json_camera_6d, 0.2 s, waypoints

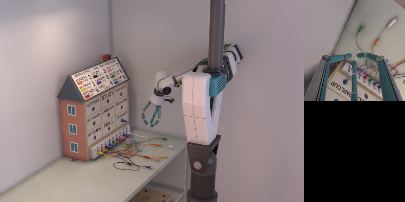R -10 123 2404, -24 80 55, -42 43 -80, 19, tips 0 -16 200, 14 8 200, -14 8 199. Base. Camera 1011, -1 -94 -33
{"arm": {"position": [-0.010, 0.123, 2.404], "rotation": [0.878, 0.417, -0.234, -0.416, 0.426, -0.804], "gripper": 0.019, "thumb": [0.000, -0.016, 0.200], "index": [0.014, 0.008, 0.200], "middle": [-0.014, 0.008, 0.199]}, "base": [0.000, 0.000, 0.000]}

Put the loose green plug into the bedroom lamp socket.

{"arm": {"position": [0.006, 0.129, 2.409], "rotation": [0.655, 0.400, -0.641, -0.750, 0.246, -0.614], "gripper": 0.019, "thumb": [0.000, -0.016, 0.199], "index": [0.015, 0.008, 0.199], "middle": [-0.014, 0.008, 0.199]}, "base": [0.000, 0.000, 0.000]}
